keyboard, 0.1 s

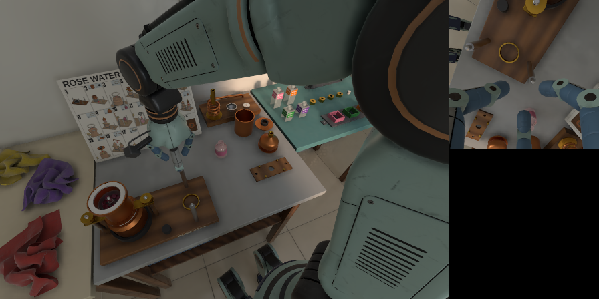R -125 417 306, -2 100 1, -36 -1 93, 39, tips 0 -28 145, 24 14 145, -23 14 145. Base. Camera 627, 0 78 63, 100 0 0

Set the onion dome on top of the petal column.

> d20 f4 w14 x7 thumb 0 4 -2 index -6 -4 -3 middle 5 -3 -3
